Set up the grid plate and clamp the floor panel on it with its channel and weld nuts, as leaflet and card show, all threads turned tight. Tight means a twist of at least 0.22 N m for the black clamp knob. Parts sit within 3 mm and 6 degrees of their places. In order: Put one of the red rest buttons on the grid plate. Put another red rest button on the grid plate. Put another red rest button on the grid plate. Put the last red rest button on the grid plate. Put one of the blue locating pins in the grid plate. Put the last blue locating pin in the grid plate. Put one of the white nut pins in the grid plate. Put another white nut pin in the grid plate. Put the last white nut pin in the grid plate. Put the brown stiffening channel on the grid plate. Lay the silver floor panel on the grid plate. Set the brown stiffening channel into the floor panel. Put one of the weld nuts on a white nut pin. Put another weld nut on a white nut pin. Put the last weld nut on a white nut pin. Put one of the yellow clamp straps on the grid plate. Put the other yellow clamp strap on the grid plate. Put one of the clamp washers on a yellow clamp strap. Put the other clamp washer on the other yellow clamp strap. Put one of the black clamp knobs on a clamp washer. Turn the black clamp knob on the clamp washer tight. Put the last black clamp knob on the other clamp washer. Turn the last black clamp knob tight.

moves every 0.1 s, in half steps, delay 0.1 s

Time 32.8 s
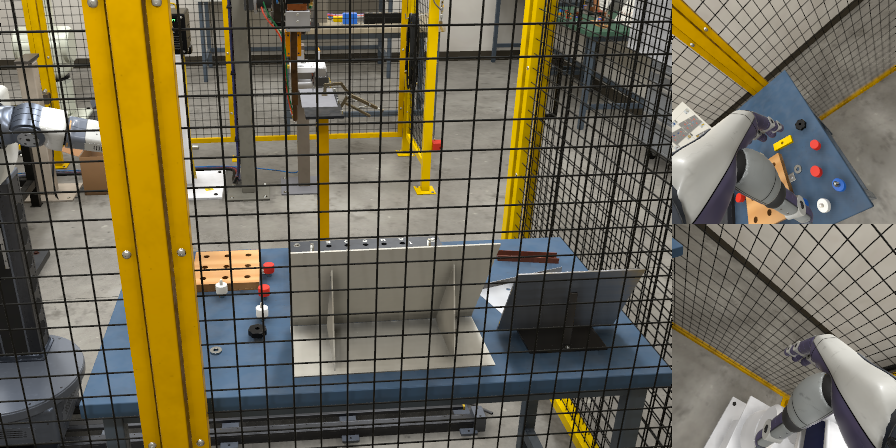C525 R270682610500600500508500400096t515488623i521606624m504606625r487607622l472604602e186638656 L373667684500600500492500600096t515512623i521394624m504394625r487393622l472396602e368674768

hold
L492500494
L479498483500504500500
L458498464500508500500
L437498447500510500500
L421500436500512500500
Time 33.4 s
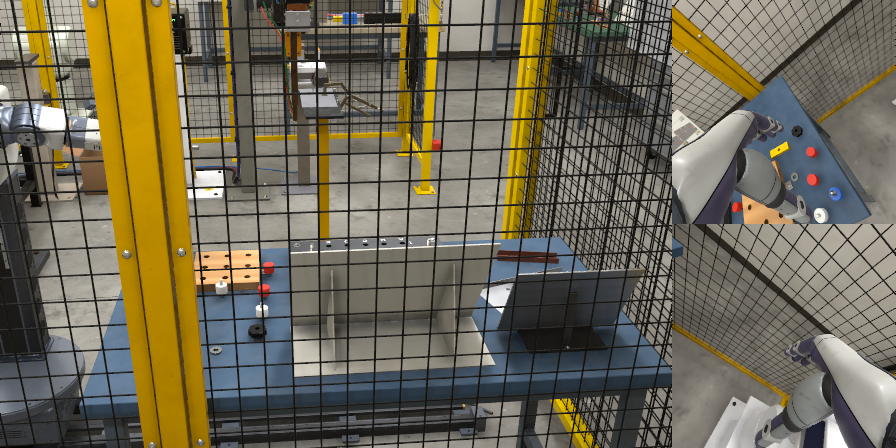C525 R270682610500600500508500400096t515488623i521606624m504606625r487607622l472604602e187638656 L365666677500600500496500600096t515512623i521394624m504394625r487393622l472396602e369670765

L416500432500512500500
L431500441500510500500
L450502458498508500500
L473502477
L490502493498502502500
